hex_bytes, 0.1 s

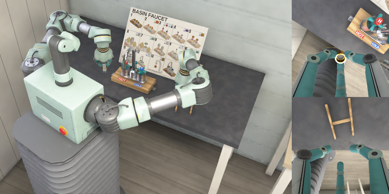R 228 1226 1252, 0 100 0, 56 0 -83, 50, tips 0 -32 146, 29 17 146, -29 17 146. L -179 1177 1400, -3 97 24, 80 -12 59, 21, tips 0 19 146, 15 -9 146, -16 -9 146. Base. Camera 2205, 2 71 71, 100 -3 0

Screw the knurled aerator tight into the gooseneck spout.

800800800800800800A588008008008008008008008008006F088875680D7FD813F5A800800800800800800800800800800800800
